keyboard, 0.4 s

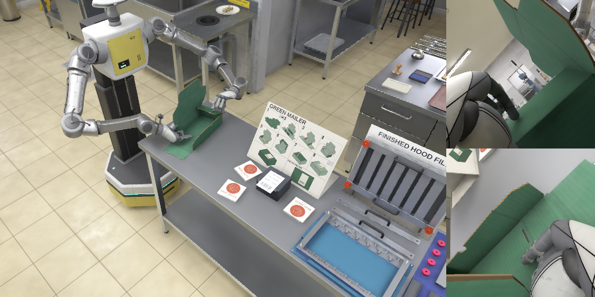R -206 1200 1447, 61 21 76, 51 64 -58, 58, tips 10 -2 134, 15 98 138, 7 47 80, -11 43 71. L -42 1169 1551, -35 70 -63, 48 71 52, 30, tips 14 -18 123, 16 -82 124, 7 -47 80, -11 -44 71. Base. Camera 1245, 0 68 73, 100 1 0

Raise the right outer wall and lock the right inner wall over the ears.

R> z5 index 1 0 0 ring 1 0 0 L> a1 f1 i2 e1 l2 x3 thumb 0 1 0 index 0 3 -1
